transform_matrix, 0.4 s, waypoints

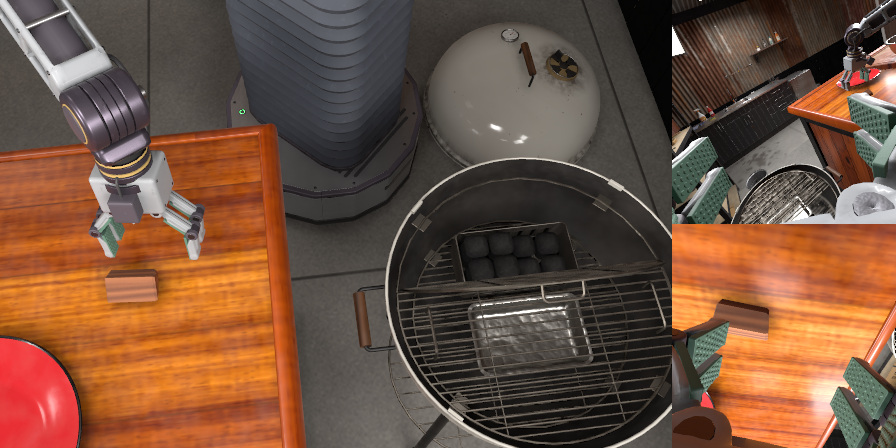R 331 -738 1092, 21 -22 -95, 81 58 4, 102. L 414 -26 1315, 33 -94 -7, -94 -31 -15, 112. Camera 749 -850 1927, -26 31 -91, 78 62 -1
right matrix: -0.543 0.814 0.205 0.331 0.786 0.579 -0.216 -0.738 -0.295 0.044 -0.955 1.092; gripper: 0.102
left matrix: -0.118 -0.938 0.326 0.414 -0.116 -0.313 -0.943 -0.026 0.986 -0.149 -0.072 1.315; gripper: 0.112

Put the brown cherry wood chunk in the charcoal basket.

right matrix: -0.630 0.752 0.195 0.293 0.715 0.659 -0.235 -0.774 -0.305 -0.009 -0.952 1.100; gripper: 0.103
left matrix: -0.119 -0.938 0.326 0.414 -0.116 -0.313 -0.943 -0.026 0.986 -0.150 -0.071 1.315
